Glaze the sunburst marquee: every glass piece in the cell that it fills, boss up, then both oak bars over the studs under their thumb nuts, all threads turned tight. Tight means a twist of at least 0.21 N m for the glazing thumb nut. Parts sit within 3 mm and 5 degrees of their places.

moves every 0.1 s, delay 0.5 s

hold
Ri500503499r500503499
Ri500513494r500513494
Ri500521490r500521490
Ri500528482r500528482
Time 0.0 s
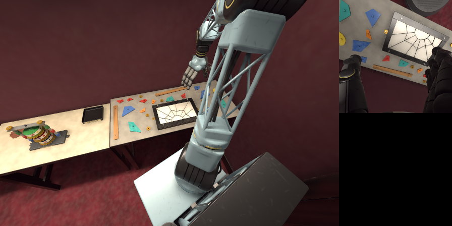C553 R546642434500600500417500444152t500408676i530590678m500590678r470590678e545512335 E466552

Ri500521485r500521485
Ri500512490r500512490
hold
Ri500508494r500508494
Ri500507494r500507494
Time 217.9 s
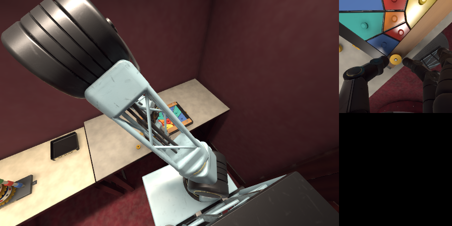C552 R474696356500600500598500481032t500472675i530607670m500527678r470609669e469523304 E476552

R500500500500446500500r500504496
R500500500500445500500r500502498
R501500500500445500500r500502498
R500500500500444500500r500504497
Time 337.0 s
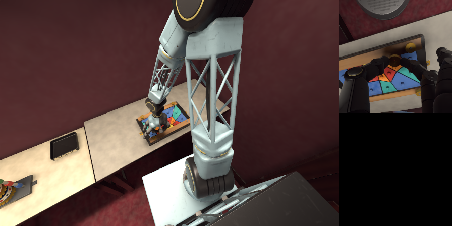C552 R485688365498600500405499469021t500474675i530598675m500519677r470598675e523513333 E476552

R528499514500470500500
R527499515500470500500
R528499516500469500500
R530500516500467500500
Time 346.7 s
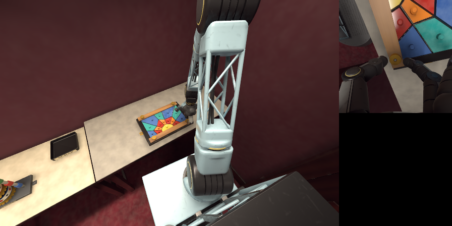C552 R533696392501600500457500590035t500470676i530623659m500528678r470624657e534520346 E476552

R501500500500443500500
R500500500500444500500
R500500500500445500500
R500501500499446500500
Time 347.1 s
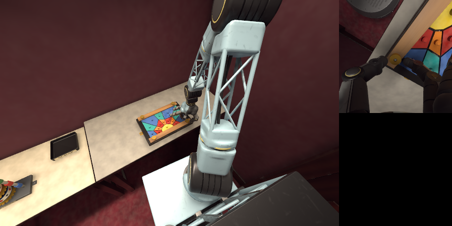C552 R533696392500600500403500524035t500470676i530622659m500528678r470624657e545520346 E476552

R500502500499446500500
R500503500500446500500
R500504500500447501500
R500503500500449501500
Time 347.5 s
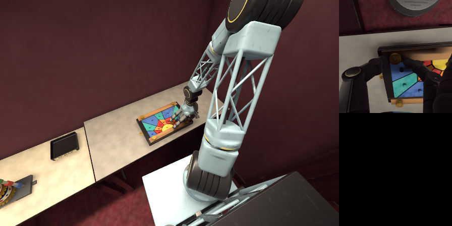C552 R533696392500600501419500442035t500470676i530622659m500528678r470624657e556522347 E476552

R500503500500450500500
R499502500500454500500
R499501500500472500500
R500500500500490500500
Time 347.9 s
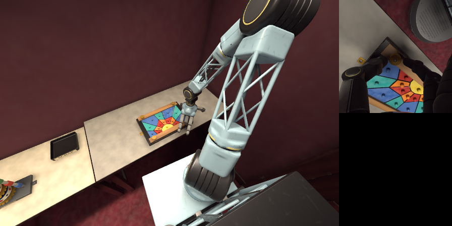C552 R533697392500600500488500401035t500470676i530622659m500528678r470624657e568526348 E476552

R500500499500499500500
R500500500
Rt500502500i500502498m500499500
Rt500505500m500495500
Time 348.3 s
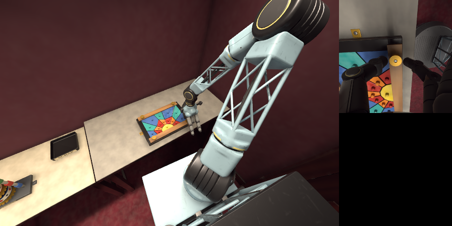C552 R533698392500600500549500413035t500470676i530622659m500528678r470624657e576530349 E476552

hold
Rt500505500i500503497m500495500
Rt500505500m500495500
Rt500505500m500500501
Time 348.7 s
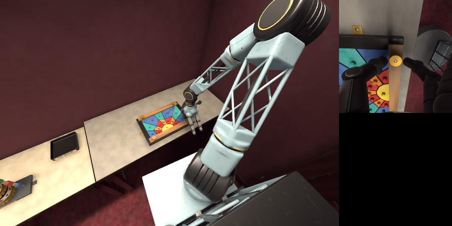C552 R533698392500600500550500413035t500470676i530622659m500528678r470624657e577530349 E476552

R500500500500503500500t500504499m500494498
R500500500500520500500t500512495i500500499m500480492r500496504
R500500499500539500500t500520491i500497503m500467484r500493506
R500500500500548500500t500522490i500494505m500465483r500493506
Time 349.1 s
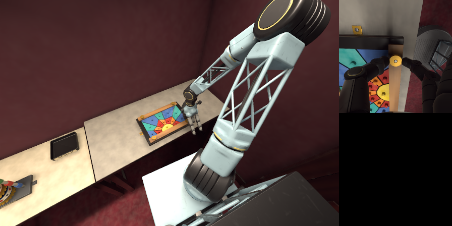C552 R533698392500600500550500413025t500475676i530621660m500524678r470624657e577530349 E476552

R500499500500551500500t500523490i500493505r500492506
R500499499500552500500i500493505r500492506
R500499499500553500500i500494504r500492506
R500499499500555500500i500494504r500492505
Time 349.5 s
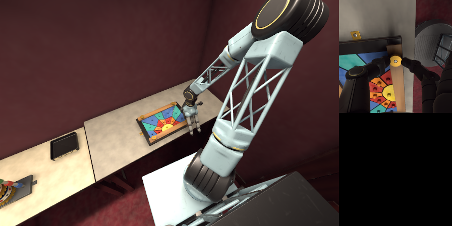C552 R533698392500600500521500402022t500477675i530618663m500522677r470621660e572528349 E476552

R500499499500557499500i500494504r500492505
R500500499500557500500
R500499499500557500500i500496502r500493504
R500499499499557500500
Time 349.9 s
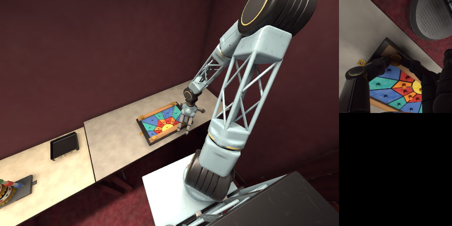C552 R533698392499600500445500416021t500477675i530611668m500521677r470612667e561524349 E476552

R499500499499557500500
R499499499500557500500i500497502r500496502
R499499499500558500500i500496502
R499499500500558500500
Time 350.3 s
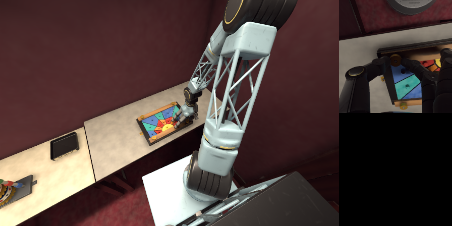C552 R533698392499600501401500488021t500477675i530605672m500521677r470604672e549522348 E476552

R499499500500557500500
R499499500500557500500i500498500m500466484r500498501
R499499500500557500500
R499499500500557500500i500497501
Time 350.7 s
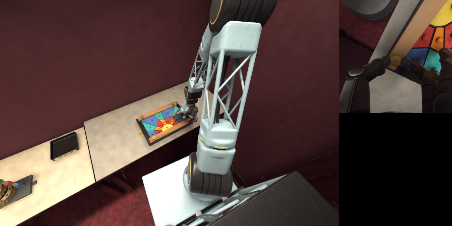C552 R534698392500600500428500569021t500477675i530602674m500521677r470599675e539521349 E476552

R499499500500557500500
R499499500500557500500
R499499500500558500500
R500499500500557500500e471504499
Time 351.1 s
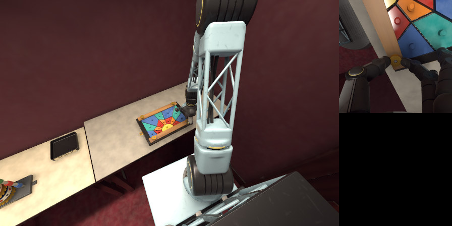C552 R534698392500600500507500600021t500477675i530598675m500521677r470597676e529521349 E476552

R500499501500556500500
R500499501500554500500
R500499500500553500500
R500499500500552500500
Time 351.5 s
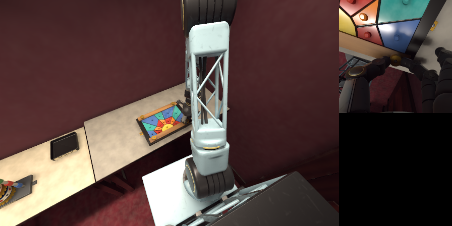C552 R534698391500600500581500558021t500477675i530596676m500521677r470597676e519522349 E476552

R501499500500551499500
R501499500500550499500
R501499500500549500500
R501500500500548500500
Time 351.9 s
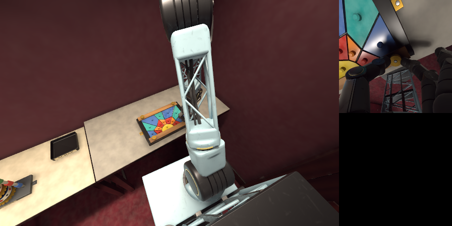C552 R534698391499600500598501478021t500477675i530596676m500521677r470597676e508525349 E476552

R501500500499548500500
R501499500499547500500
R501499500499544500500
R501499500500530500500
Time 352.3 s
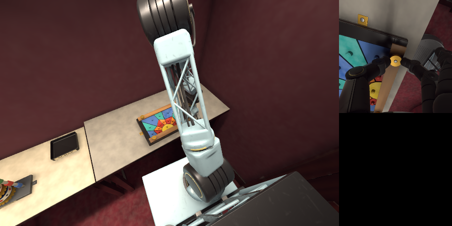C552 R534698391500600501555501416021t500477675i530596676m500521678r470597676e497528348 E476552

hold
hold
Rt500519492i500499500m500470486
Rt500508497m500487495
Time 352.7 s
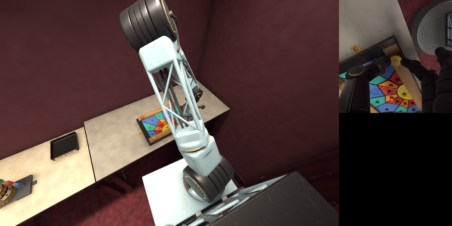C552 R534698391499600500487500401021t500478675i530596676m500522678r470597676e486533348 E476552

Rt500499500i500501500m500499500
R500497500499496500500i500501500m500501500
R500496499499480500500t500499500
R500495499500462500500t500499500m500500499
R501496499500453500500t500497500m500502500
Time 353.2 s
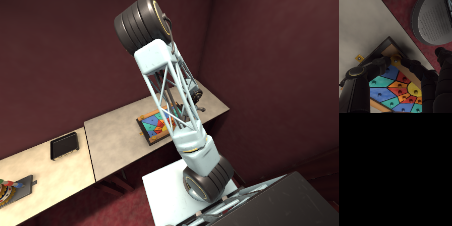C552 R534698392500600501477501403021t500478675i530595676m500522678r470597676e484534348 E476552

R500498499500452500500t500495500i500506497m500504500r500507497
R499499500500452500500t500495500i500517490m500504500r500516491
R500500500501452500500t500496501i500520488r500516490
R501500500501451500500t500497501i500516490r500511492
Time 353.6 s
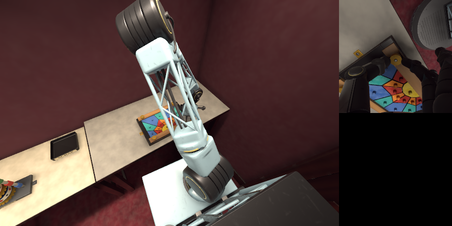C552 R534697391500600500506500400024t500476675i530596676m500524678r470597676e489531347 E476552

R500500500500450500500i500513490r500513490
R499500500500449500500i500509492r500512491
R499499500500448500500t500499500i500507494
R500499500500447500500r500504496
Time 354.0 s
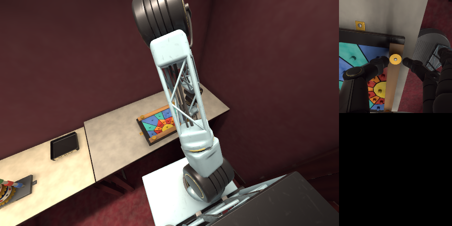C552 R534696391500600500572500430032t500472675i530609669m500527678r470609669e500526347 E476552

R500500500500446500500r500503497
R500500500500444500500
R500500500500444500500i500501500r500505496
R500500499500444500500
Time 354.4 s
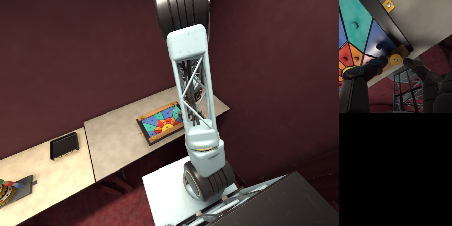C552 R534696392500600500600500502034t500470676i530622659m500528678r470622659e511523347 E476552

R500500500500444500500r500503497
R500499500500444500500
R500500500500443501500
R500500500500443501500
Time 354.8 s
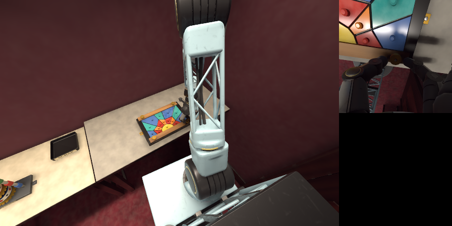C552 R533696392500600500565500576035t500470676i530624657m500528678r470622659e521521347 E476552

R501500500500444500500
R500500500500444500500
R500500499500444500500
R501500500500444500500
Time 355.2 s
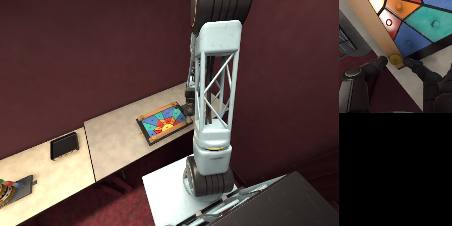C552 R533696392500600500483500599035t500470676i530625657m500528678r470625656e531520347 E476552

R501500500500444500500
R500500500500444500500
R500500500500444500500
R500500500499443500500
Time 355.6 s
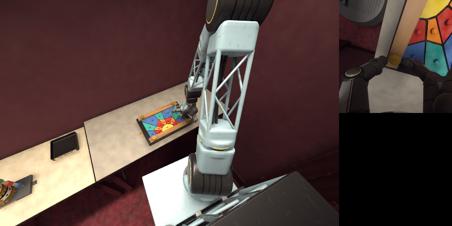C552 R533696392500600501414500551035t500470676i530625657m500528678r470625656e541520347 E476552

R500501500499443500500
R500503500500444500500
R500503500500445500500e522507503
R499503500500446501500
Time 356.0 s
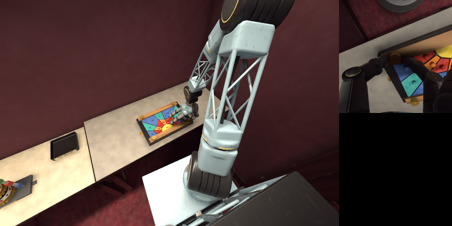C552 R533696392500600501406500467035t500470676i530625657m500528678r470625656e551521347 E476552

R500503500500447501500
R500503500500448500500
R500502500500456500500
R499501500500477500500
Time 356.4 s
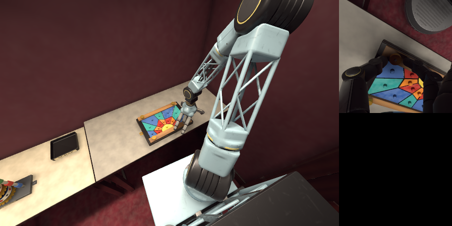C552 R533697392500600500464500407035t500470676i530625657m500528678r470625656e562524348 E476552

R500500500500494500500
hold
hold
Rt500503500m500498500
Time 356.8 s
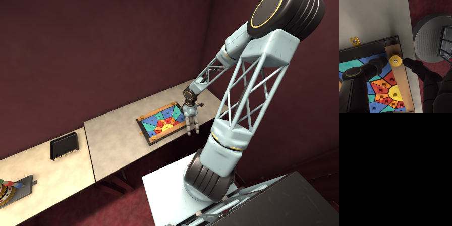C552 R533698392500600500539500408035t500470676i530625657m500528678r470625656e574529349 E476552

Rt500505500m500495500
Rt500505500
Rt500505500m500495500
Rt500505500m500501500
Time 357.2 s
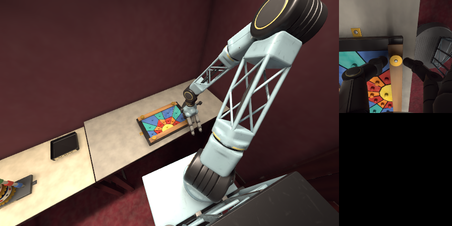C552 R533698392500600500544500410035t500470676i530625657m500528678r470625656e574529349 E476552

R500500500500503500500t500505500m500501500
R500500500500521500500t500504499i500499501m500492498r500499501
R501500499500540500500t500513495i500495504m500478492r500493506
R500500499500550500500t500521490i500493506m500466485
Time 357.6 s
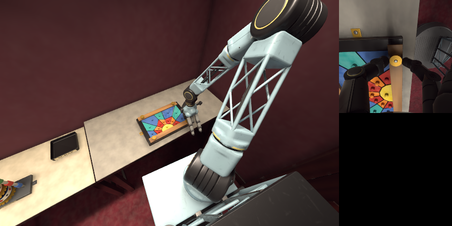C552 R533698392500600500544500410027t500474676i530625657m500524678r470625656e574529349 E476552

R500500499500552500500t500524489i500493506m500465483r500493506
R500499499500553500500t500524489i500492506m500466484r500492506
R500499499500554500500i500492506r500492506
R500499499500554500500i500492506r500492506
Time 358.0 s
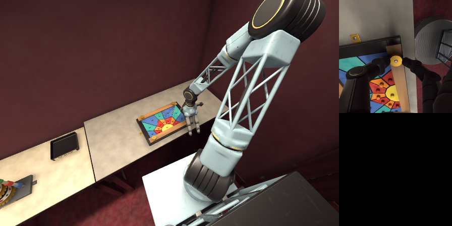C552 R533698392500600500514500401023t500476676i530624658m500523678r470624658e570527349 E476552

R500499499500554500500i500492505r500492505
R500499499499554500500i500492505r500492505
R500499499499555500500i500492505r500492505
R499499499500555499500i500492504r500492505
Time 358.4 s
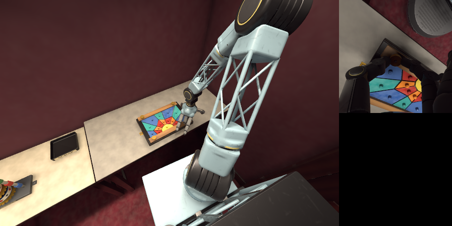C552 R533698392499600501438500422021t500477675i530614665m500522677r470614665e559524349 E476552

R499499499500554499500
R499499499500554500500
R499499499500555500500i500495502
R499499499500555500500
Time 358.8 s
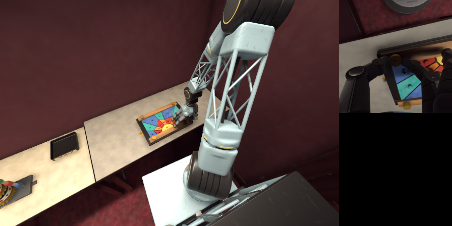C552 R533698392499600500400499494021t500477675i530605671m500522677r470605671e548522349 E476552

R498499500500554500500
R499499500500554500500
R499499500500554500500
R499499500500554500500
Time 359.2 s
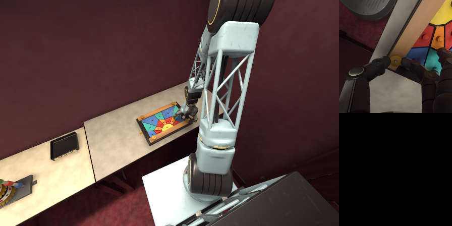C552 R533698392500600501428500570021t500477675i530599674m500522677r470600675e538521349 E476552

R499499500500554500500
R499499500500555500500
R499499500500555500500
R500499500500554500500
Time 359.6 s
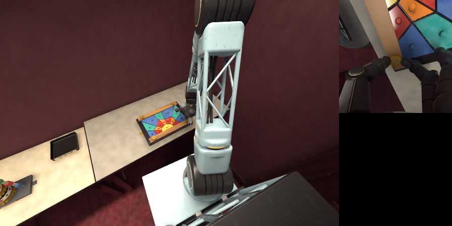C552 R534699392500600500503500600021t500477675i530596676m500522677r470599675e529521349 E476552

R500499501500554500500e473504499
R500499501500554500500
R500499500500554500500
R500499500500554500500
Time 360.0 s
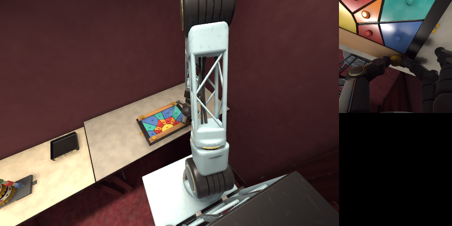C552 R534699391500600500577500564021t500477675i530595676m500522677r470599675e519523349 E476552

R501499500500553500500
R501499500500551500500
R501499500500550500500
R501499500500540500500
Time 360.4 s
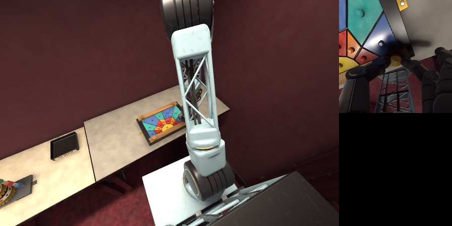C552 R534699391500600500599500487021t500477675i530595676m500522677r470599675e508525349 E476552

R501499500500520499500e484506499
R501500499499506499500t500522491m500464483
hold
hold
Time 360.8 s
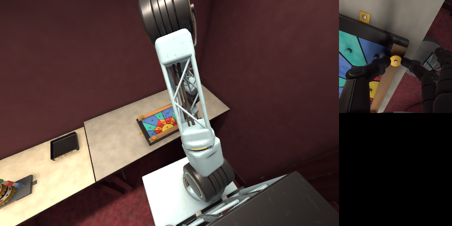C552 R534699391499600500560501420021t500477675i530595676m500522678r470599675e497528349 E476552

R501500500500514500500
R501500500500525500500
R500500500499518500500
R499501499499507500500
